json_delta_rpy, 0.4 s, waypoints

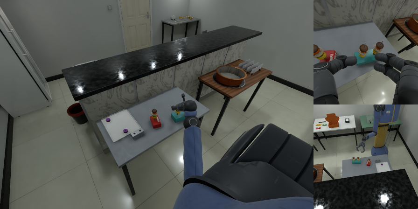R 610 -689 232, 57 -47 -67, -53 -84 13, 42, tips 0 -33 159, 15 31 160, -15 32 161. Base. Head -38 42. Camera 119 -59 956, 58 -46 -67, -62 -78 0

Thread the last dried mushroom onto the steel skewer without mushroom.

{"arm": {"position": {"x": 0.6, "y": 1.7, "z": -0.8}, "index": {"index_x": 0.0, "index_y": -0.2, "index_z": -0.1}, "middle": {"middle_x": 0.0, "middle_y": 0.5, "middle_z": -0.1}}, "base": {"forward": 0.1, "left": 0.0, "turn_left": 0.0}}
